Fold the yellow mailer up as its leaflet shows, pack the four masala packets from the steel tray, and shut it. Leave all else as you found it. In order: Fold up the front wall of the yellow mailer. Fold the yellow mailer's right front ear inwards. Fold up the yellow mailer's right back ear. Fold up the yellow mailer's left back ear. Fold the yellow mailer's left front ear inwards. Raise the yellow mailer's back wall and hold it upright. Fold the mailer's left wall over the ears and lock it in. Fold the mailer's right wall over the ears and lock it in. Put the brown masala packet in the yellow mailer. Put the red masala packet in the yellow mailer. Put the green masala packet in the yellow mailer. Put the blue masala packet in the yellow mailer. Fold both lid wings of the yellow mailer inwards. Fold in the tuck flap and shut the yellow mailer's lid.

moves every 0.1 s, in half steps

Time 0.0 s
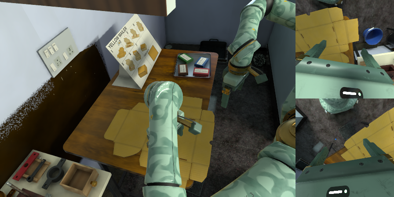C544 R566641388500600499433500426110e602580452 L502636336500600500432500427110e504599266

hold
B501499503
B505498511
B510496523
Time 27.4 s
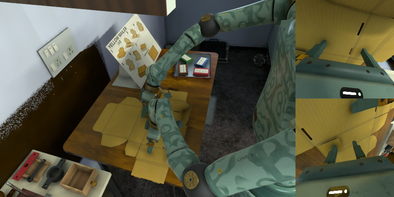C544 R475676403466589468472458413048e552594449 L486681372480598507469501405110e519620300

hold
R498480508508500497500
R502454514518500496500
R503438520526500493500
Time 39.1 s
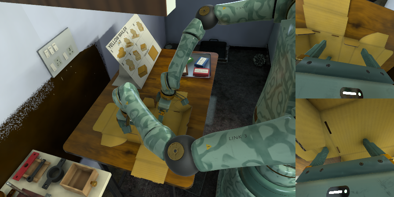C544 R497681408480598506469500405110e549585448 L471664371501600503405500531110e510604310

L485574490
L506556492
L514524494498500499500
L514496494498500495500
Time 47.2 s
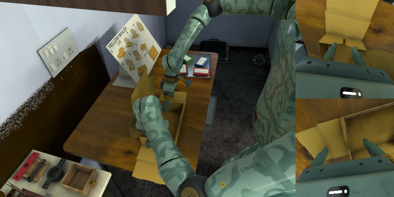C544 R506673417489598487472484405110e558580465 L490666364503599515405498531049e515613289

R507548531524500492500
R501544512519500494500
R499532502512500495500e482510470
R497520494505500498500
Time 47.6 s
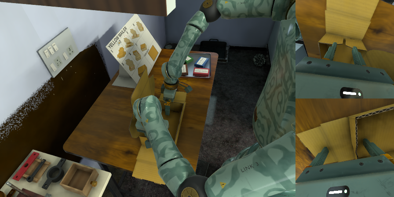C544 R506680419492600498472496404110e555583459 L490666364503599515405498531049e515613289

R493510487
R492510485
R493508483
hold
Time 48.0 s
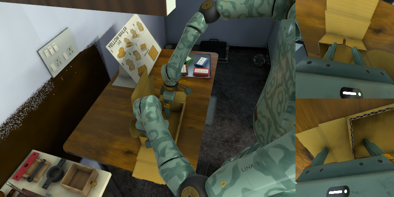C544 R506681418493600501472499404110e553583456 L490666364503599515405498531049e516612289

hold
hold
R497482494
R497452494
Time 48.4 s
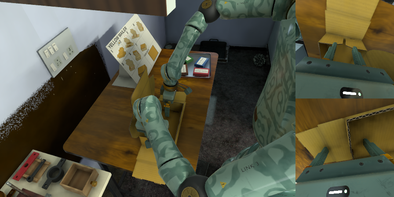C544 R506678417493600500472498404110e553582457 L490666364503599515405499531049e516612289

R496422498
R500412504
R508428533496500500500
R517460563494500499500
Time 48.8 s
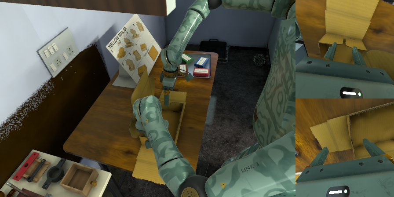C544 R506663420492600498472496404110e556571463 L490666364503599515405498531049e516612289

R521490572496500500500
R517508563497500501500
R512518542
R506524528e511508510
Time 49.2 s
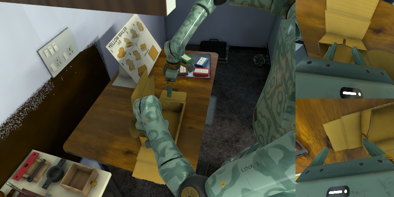C544 R510664433491599495472493404110e565571473 L490666364503599515405498531049e516612289

R504546518502496496500
R505568512505492496500
R506572505506490497500
R502562501505492498500
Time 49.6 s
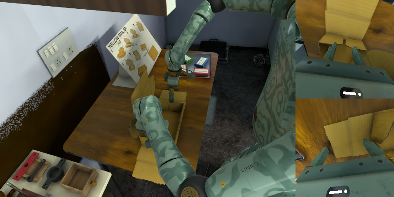C544 R512677435494600498477497403110e564578471 L490666364503599515405498531049e516612289

R499542497503496499500
R498526499501498498500
R498518499
R497516501
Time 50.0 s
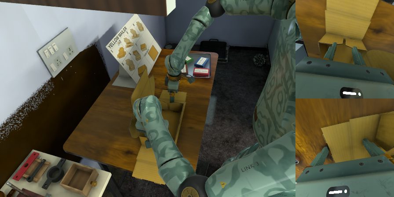C544 R512682435494600499479497402110e562583469 L490666364503599515405498531049e516612289

hold
hold
R494508495497498501500
R489502487495498502500
R486502479
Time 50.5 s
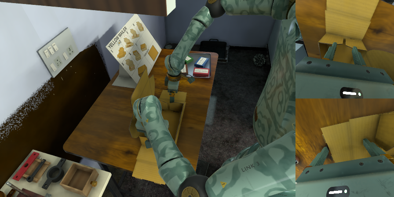C544 R512681435495600498479497402110e562583468 L490666364503599515405498531049e516612289

R488502480
R491500482
R491498482
R494492486495498502500
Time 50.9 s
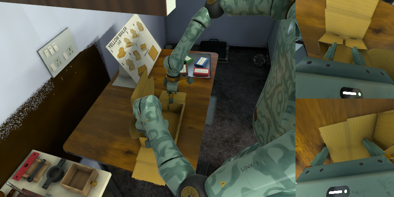C544 R510681432494600498479497402110e561583467 L489666364503599514405498531049e515612289

R497486489492498503500
R497478489489498508500
R496470487486500513500
R491460482484506519500
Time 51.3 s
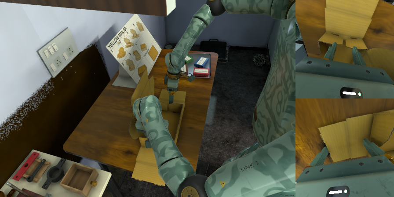C544 R510677432489599493479491403110e564581471 L490666364503599515405498531049e516612289

R487452477481510524500e533478535
R488450471478512525500e534480534
R489454474477510522500
R487460468479506514500
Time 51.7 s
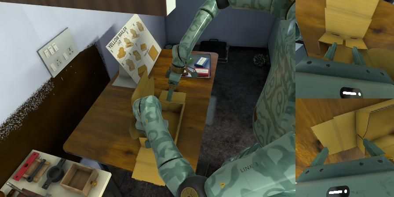C544 R508667427472594481475473407110e571577478 L490666364503599515405498531049e515613289

R485468463484502505500
R483480455491498495500
R483492451495494488500
R483508451495494484500
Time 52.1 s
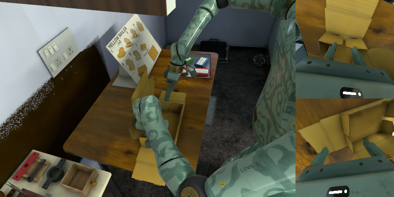C544 R506663420472592473475466409110e568577475 L490666364503599515405498531049e515613289

R486522457495494484500
R488528462496494487500
R490528468497496489500
R491528475
